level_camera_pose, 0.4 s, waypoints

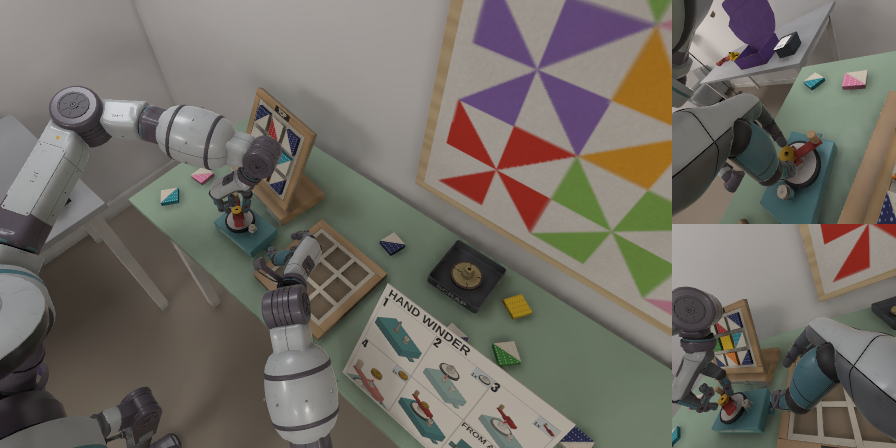R -149 919 593, -52 57 64, 78 0 62, 28, tips 21 24 153, 22 91 155, 9 54 92. L -316 996 768, 0 100 0, 100 0 9, 16, tips 22 -33 153, 23 -82 154, 9 -56 79. Base. Camera 1099, -2 81 58, 100 2 0
R463730398448557564578500562028t500500500i500500500m500500500 L421749442500600500600500509016t500500500i500500500m500500500 B500500500

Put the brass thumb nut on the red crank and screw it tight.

R462730398 L421748442501600500566500575017t501500500i500499500m500501501
